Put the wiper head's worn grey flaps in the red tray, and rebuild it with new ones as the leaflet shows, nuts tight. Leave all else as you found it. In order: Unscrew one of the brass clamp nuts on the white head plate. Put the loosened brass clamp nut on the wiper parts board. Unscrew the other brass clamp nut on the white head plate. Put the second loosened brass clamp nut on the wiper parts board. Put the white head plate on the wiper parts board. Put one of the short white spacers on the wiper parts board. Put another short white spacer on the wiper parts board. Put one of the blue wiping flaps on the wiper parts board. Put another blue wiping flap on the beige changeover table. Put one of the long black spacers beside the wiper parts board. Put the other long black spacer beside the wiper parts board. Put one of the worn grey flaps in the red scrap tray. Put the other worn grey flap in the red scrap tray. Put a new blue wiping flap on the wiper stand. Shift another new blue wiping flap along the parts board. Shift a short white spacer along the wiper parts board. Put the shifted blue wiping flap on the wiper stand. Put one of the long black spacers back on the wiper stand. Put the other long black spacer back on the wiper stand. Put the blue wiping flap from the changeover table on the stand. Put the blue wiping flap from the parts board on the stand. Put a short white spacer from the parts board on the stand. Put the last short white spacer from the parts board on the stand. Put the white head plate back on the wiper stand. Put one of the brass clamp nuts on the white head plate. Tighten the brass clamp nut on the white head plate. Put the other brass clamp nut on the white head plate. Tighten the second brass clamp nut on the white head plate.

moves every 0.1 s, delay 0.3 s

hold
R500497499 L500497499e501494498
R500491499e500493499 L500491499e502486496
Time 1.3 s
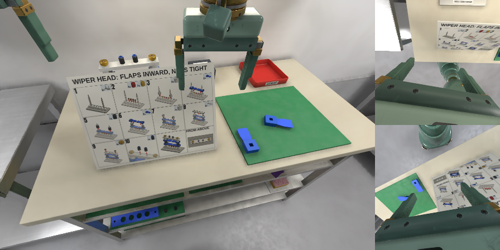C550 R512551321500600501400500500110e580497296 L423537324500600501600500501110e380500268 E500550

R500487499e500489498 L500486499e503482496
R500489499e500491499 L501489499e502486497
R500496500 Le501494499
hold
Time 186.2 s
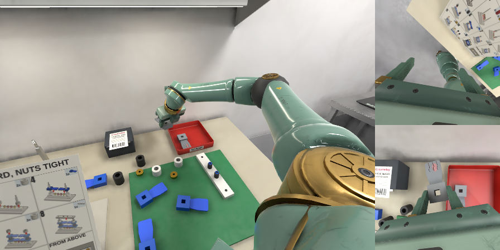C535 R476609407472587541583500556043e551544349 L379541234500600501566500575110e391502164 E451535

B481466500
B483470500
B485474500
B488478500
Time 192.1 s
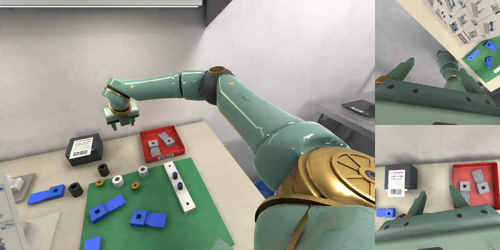C535 R433596388475587543587500549057e517538349 L379541234500600501566500575110e394502165 E451535

R474476451500503500500
R480480447500503500504
R487485443500504499500
R494490441500504499500
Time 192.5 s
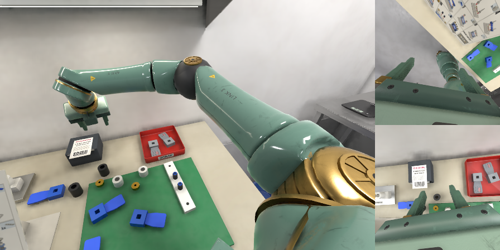C535 R417584370477587544589500545059e502531342 L379541234500600501566500575110e394502165 E451535

R502496440500503500500
R509503440500503500500
R515510442500503500500
R519517444500503499500
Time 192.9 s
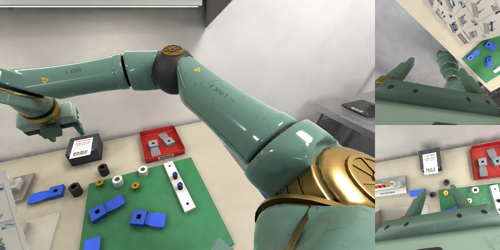C535 R411577346480587546592500540063e493524334 L379541234500600501566500575110e394502165 E451535

R523523448499503499500
R525528451499503499500
R526534454499503499500
R526538458
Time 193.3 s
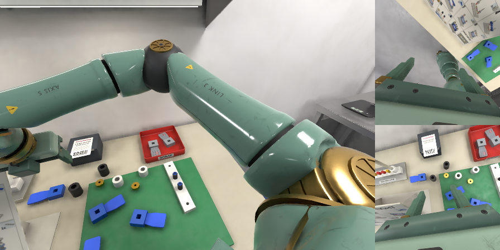C535 R416581321482586548593500536063e488522330 L379541234500600501566500575110e394502165 E451535

R525542462500502500500
R524544465e483520484
R522545469499501499500e484519483
R519543474499501499500e486523484
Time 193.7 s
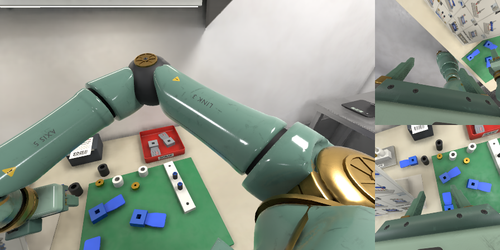C535 R428597299484586548595500532063e480531324 L379541234500600501566500575110e394502165 E451535

R514534482e489519486
R509523489e493509490
R505512495e496503493
hold
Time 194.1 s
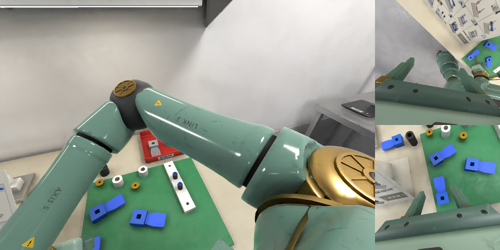C535 R435614287485586548595500530063e475537319 L379541234500600501566500575110e394502165 E451535

hold
hold
hold
R500508498500501500500
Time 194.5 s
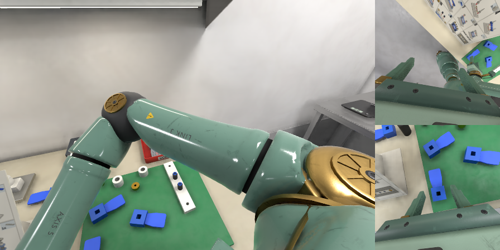C535 R438621284485586548595500530063e473540315 L379542234500600501566500575110e394503165 E451535

R499518497
R499525498
R499527498
R500524499
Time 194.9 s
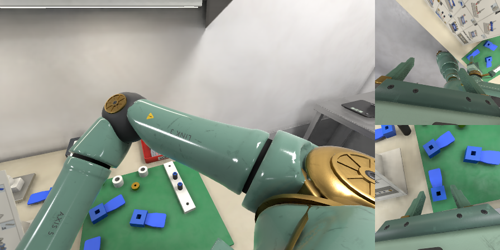C535 R438623284485587548595500530063e473541315 L379542234500600501566500575110e393503165 E451535

R500517499
R500508499
R500502500
hold
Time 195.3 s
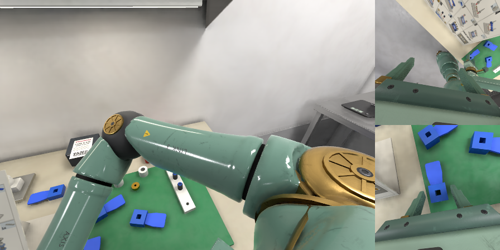C535 R437635283486587548596499529063e472550312 L379542234500600501566500575110e394503165 E451535

R501499500500500500460
R500499499500500500460
R500500499500500500460
R500500500500500500490
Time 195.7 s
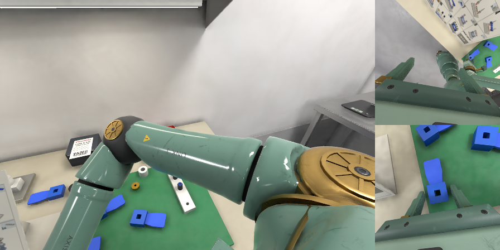C535 R437636283486586548596500529063e472551312 L379542234500600501566500575110e394503165 E451535

R501500500500500500490
R501500500500500501490
hold
hold
hold
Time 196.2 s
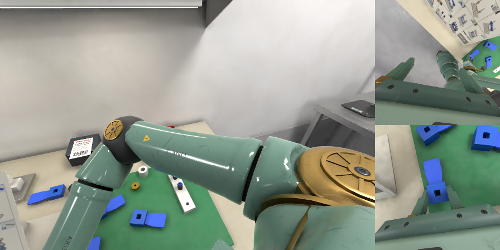C535 R437636283486587548596499529043e472551312 L379542234500600501566500575110e394503165 E451535

hold
R500490505500498500500
R499481513500496500500
R498475528500492500500
R498473543500487500500
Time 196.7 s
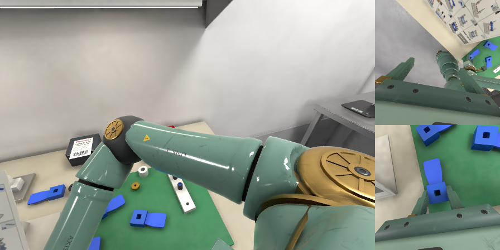C535 R437635283485586548595500530043e472551312 L379542234500600501566500575110e394503165 E451535

R499472552500484500500
R501472555500483500500
R504473556500482500500
R506474556500481500500
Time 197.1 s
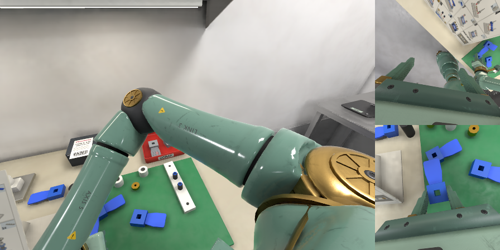C535 R436625297478587545590500544043e479541323 L379542234500600501566499575110e394503165 E451535

R509474555501481500500
R512474555501481500500e563482524 Le500500501
R515474554500481500500e564485518
R518474552500481500500
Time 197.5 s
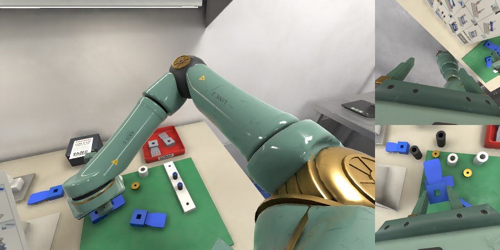C535 R438613322466587537574500567043e501531341 L379542234500600501566499575110e394503165 E451535

R522475551500481501500e566502509
R525475550500480501500e562507504
R528476549500480500500e555511500
R530476547501480500500
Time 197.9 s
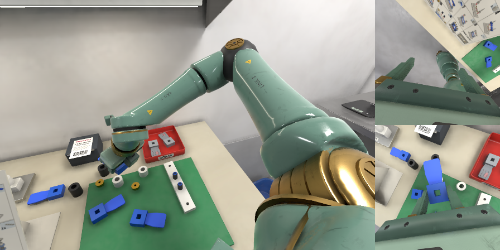C535 R446602345457587526551500586043e529524349 L379542234500600501566500575110e394503165 E451535

R533477546501480500500
R536477544500480500500
R539478542500480500500
R541480540501480500500
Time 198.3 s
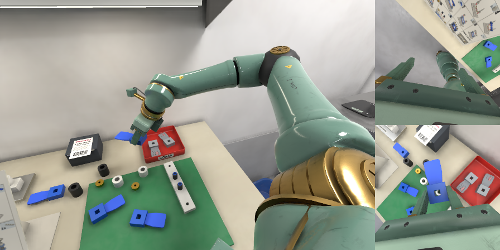C535 R458592366451586512524500597043e553528349 L379542234500600501566500575110e393503165 E451535

R541482537501481499500
R540484532500482499500
R532490524500486499500
R521496516501491499500
